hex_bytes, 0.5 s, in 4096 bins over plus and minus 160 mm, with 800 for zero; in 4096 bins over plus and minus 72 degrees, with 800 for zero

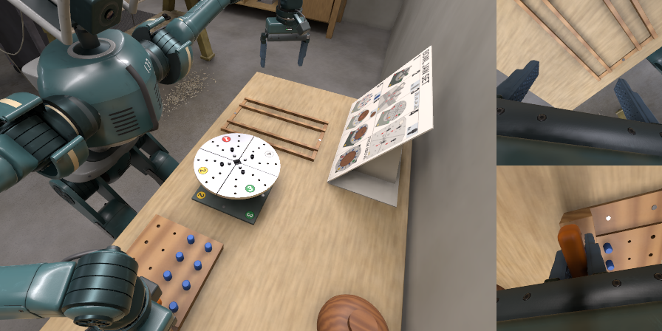R -139 520 101, 0 100 0, -91 0 41, 17. L 122 414 796, 1 100 1, -99 1 -15, 106. Base. Camera 617, 4 75 67, 100 -5 0

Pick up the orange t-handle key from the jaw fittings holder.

7FE7F556B8017FF7F2FFF80080080080080080008C800800800
